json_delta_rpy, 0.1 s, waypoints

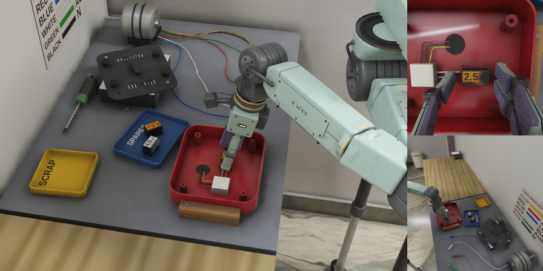R 533 45 48, 21 -6 -98, -26 -96 0, 56. Base. Camera 659 885 886, -6 -73 -68, -100 8 0

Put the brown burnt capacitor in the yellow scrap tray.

{"arm": {"position": {"x": -0.2, "y": -0.7, "z": 0.6}, "rotation": {"roll": 0.0, "pitch": 0.0, "yaw": -0.3}, "grip": 0.03}, "base": {"forward": 0.1, "left": -0.1, "turn_left": 0.0}}
